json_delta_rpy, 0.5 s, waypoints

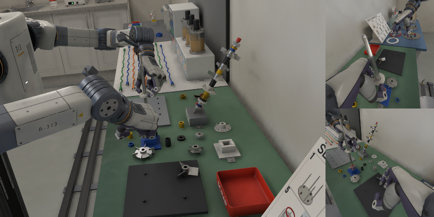R 444 -251 202, -19 41 -89, 91 42 1, 21, tips 17 22 106, 17 71 108, 7 44 74, -9 40 66, -22 39 59. L 470 14 187, -36 -29 -89, -64 77 1, 20, tips 17 -22 106, 17 -71 108, 7 -44 65, -10 -42 58, -21 -41 53. Camera 491 -976 612, 3 90 -43, 99 -8 -9

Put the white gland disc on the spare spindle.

{"right": {"position": {"x": 0.0, "y": 0.0, "z": -0.1}, "thumb": {"thumb_x": 0.0, "thumb_y": 0.2, "thumb_z": 0.0}, "index": {"index_x": -0.1, "index_y": -0.1, "index_z": 0.0}, "middle": {"middle_x": 0.0, "middle_y": 0.1, "middle_z": -0.3}, "ring": {"ring_x": 0.0, "ring_y": 0.0, "ring_z": 0.1}, "little": {"little_x": 0.3, "little_y": 0.0, "little_z": -0.4}}, "left": {"position": {"x": 0.6, "y": 0.7, "z": -92.1}, "rotation": {"roll": 0.0, "pitch": -0.1, "yaw": 0.1}, "grip": 0.05, "thumb": {"thumb_x": 0.4, "thumb_y": -2.4, "thumb_z": -1.0}, "index": {"index_x": 1.0, "index_y": 3.7, "index_z": -1.3}, "middle": {"middle_x": 0.0, "middle_y": 0.0, "middle_z": -0.1}, "ring": {"ring_x": 0.0, "ring_y": -0.1, "ring_z": -0.2}, "little": {"little_x": 0.3, "little_y": 0.0, "little_z": 0.0}}}
